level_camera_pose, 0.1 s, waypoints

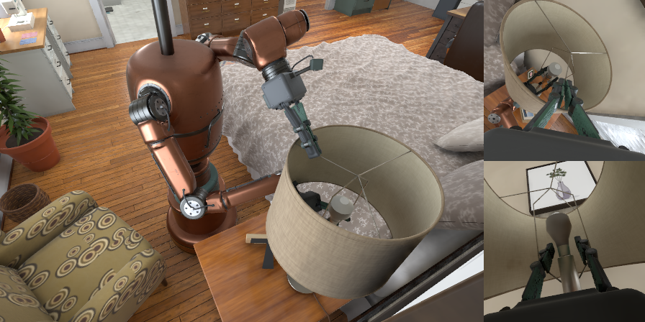R 255 606 349, 28 -64 -72, -93 1 -36, 52. L 168 405 416, 45 69 -56, -52 -31 -80, 3. Camera 1079, 0 73 68, 100 -1 0
R564651337528436428407501464052 L542601354545569444448469420003

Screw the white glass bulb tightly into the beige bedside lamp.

R564651338553436444427500431052 L542601354547569445449470419000
